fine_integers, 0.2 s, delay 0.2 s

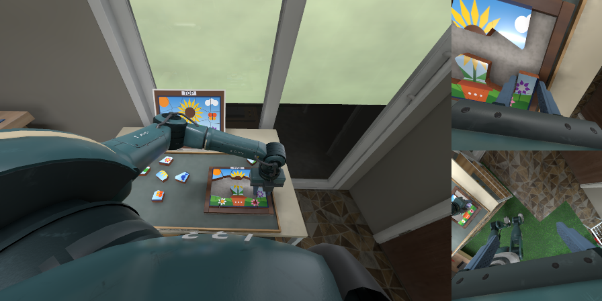R 362 -316 1281, 0 0 -100, 0 -100 0, 110. L 441 94 812, 0 1 -100, 51 -86 -1, 40. Base. Head 32 46. Camera 98 43 1369, 59 37 -72, 53 -85 0
36167,-31609,128098,-31407,-6,1,11000,44122,9390,81185,-30158,-8322,2,4031,0,0,0,5574,8023

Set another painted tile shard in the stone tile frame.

36169,-31607,128101,-31408,-6,0,11000,43951,9649,83220,-30173,-8254,4,4031,-21,15,1,5561,8013
